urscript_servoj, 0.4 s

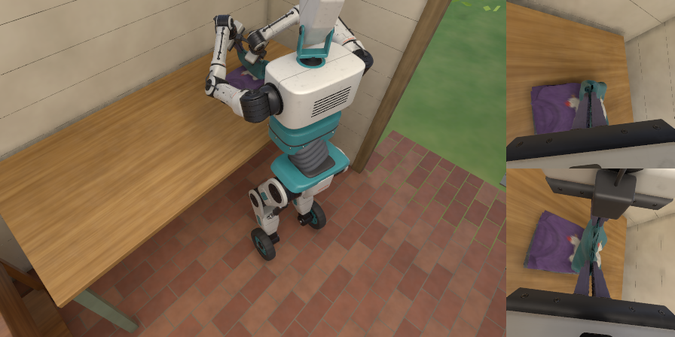R joints 110 7 -107 100 74 -98 68, 511 -76 185, 53 -40 -75, 21 -79 57, 6. L joints 65 2 -37 70 50 -87 -119, 630 -49 184, 32 -49 -81, 21 -79 57, 5. Torso joints 339. Base. Camera -606 686 1053, 50 -34 -79, -54 -84 2
servoj([1.9120, 0.1242, -1.8711, 1.7507, 1.2927, -1.7093, 1.1857]) # right
rq_move(242) # right
servoj([1.1357, 0.0349, -0.6463, 1.2189, 0.8809, -1.5128, -2.0755]) # left
rq_move(245) # left
set_torso([0.339])
set_base([0.000, 0.000, 0.0000])

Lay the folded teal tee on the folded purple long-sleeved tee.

servoj([1.8602, 0.0547, -1.8804, 1.7155, 1.2707, -1.7033, 1.2399]) # right
rq_move(241) # right
servoj([1.0692, 0.0952, -0.6484, 1.2930, 0.8841, -1.5128, -2.0884]) # left
rq_move(255) # left
set_base([0.000, 0.000, -0.0001])
